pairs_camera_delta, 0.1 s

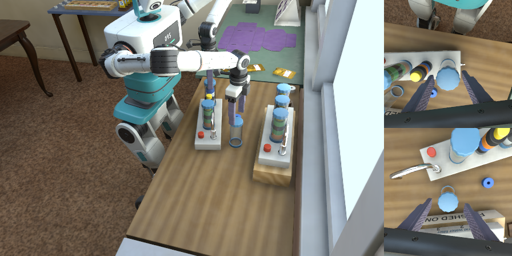R 186 -52 1229, 7 75 66, 51 -60 62, 80. L 86 -220 1418, 7 75 66, -2 -66 75, 69. Base. Camera 946, -7 -75 -66

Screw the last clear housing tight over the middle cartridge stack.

R: position x=+0 y=+0 z=+0 | L: position x=+0 y=+0 z=+0 rotation rx=-0.1 ry=-0.7 rz=-0.6 | base forward=+0 left=+0 turn_left=+0.0
